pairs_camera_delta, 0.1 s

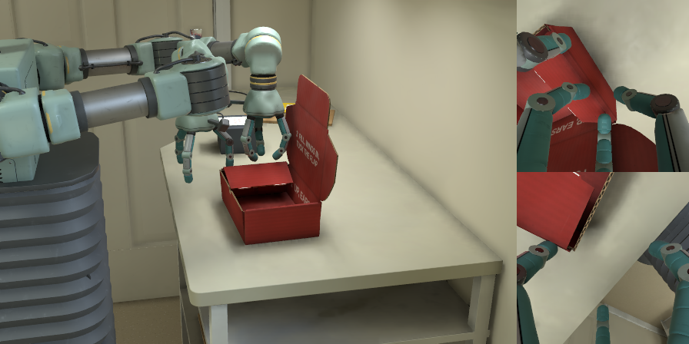R -131 -15 1557, 2 93 38, -97 11 -21, 118, tips 0 -67 147, 58 34 147, -58 34 147. L 12 -44 1587, 1 96 30, -23 -29 93, 37, tips 0 24 147, 24 -12 147, -26 -12 147. Base. Camera 641, 0 -93 -37

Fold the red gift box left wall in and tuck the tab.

R: position x=+3 y=+15 z=+3 rotation rx=-1.3 ry=-1.1 rz=+3.7 grip=+5 thumb thumb_x=+0 thumb_y=-7 thumb_z=+0 index index_x=+0 index_y=+0 index_z=+0 middle middle_x=+0 middle_y=+0 middle_z=+0 | L: position x=+2 y=+14 z=+8 rotation rx=+0.1 ry=+0.0 rz=+0.1 grip=-4 thumb thumb_x=+0 thumb_y=+0 thumb_z=+0 index index_x=-3 index_y=+0 index_z=+0 middle middle_x=+3 middle_y=+0 middle_z=+0 | base forward=+0 left=+0 turn_left=+0.0
